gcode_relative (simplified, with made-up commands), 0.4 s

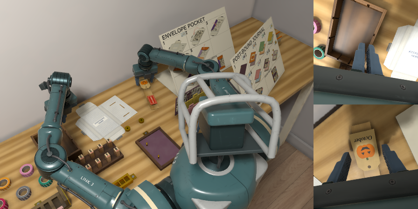R 676 -221 32, 21 -6 -98, -33 -94 -1, 62. L 603 236 129, 11 19 -98, 15 -97 -17, 6. Base. Camera -224 403 1010, 54 -42 -72, -62 -79 0

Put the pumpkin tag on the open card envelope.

T1 G91 G1 X0.1 Y-0.3 Z-5.5
T2 G91 G1 X0.0 Y0.0 Z0.0 A0.0 B0.0 C0.0 S8.0
